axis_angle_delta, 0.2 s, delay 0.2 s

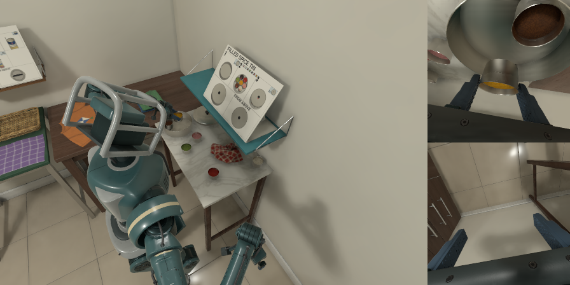R 302 -388 204, 17 0 -99, 0 100 0, 110. L 412 535 110, 66 -9 -74, 15 99 1, 61. Base. Camera 46 -544 1084, 34 58 -74, 86 -51 1

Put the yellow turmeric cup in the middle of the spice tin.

right position: 0.0 0.0 0.0
left position: -0.7 0.7 -0.1; rotation: 0.30 -0.30 -0.91 1.0; gripper: 5.6
base: 0.0 0.0 0.0
